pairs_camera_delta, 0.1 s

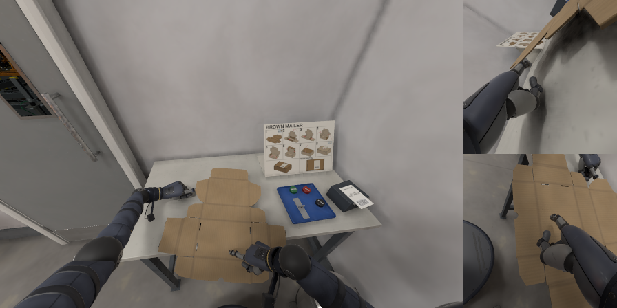R 84 404 534, 11 83 54, -78 -27 56, 0, tips 31 83 87, 27 145 94, 6 40 64, -10 38 58, -21 38 55. L -232 218 818, 35 35 87, -87 45 17, 0, tips 31 -83 87, 27 -143 97, 6 -40 64, -9 -38 59, -21 -38 54. Base. Camera 1461, 0 -77 -64

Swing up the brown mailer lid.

R: position x=-16 y=-8 z=+6 rotation rx=-1.0 ry=+5.6 rz=+6.6 thumb thumb_x=+0 thumb_y=+0 thumb_z=+0 index index_x=+0 index_y=-1 index_z=+2 middle middle_x=+0 middle_y=+0 middle_z=+0 ring ring_x=+0 ring_y=+0 ring_z=+0 little little_x=+1 little_y=+0 little_z=+0 | L: position x=+0 y=+0 z=+0 thumb thumb_x=+0 thumb_y=+0 thumb_z=+0 index index_x=+0 index_y=+0 index_z=+0 middle middle_x=+0 middle_y=+0 middle_z=+1 ring ring_x=+0 ring_y=+0 ring_z=+0 little little_x=+0 little_y=+0 little_z=+0 | base forward=+0 left=+0 turn_left=+0.0
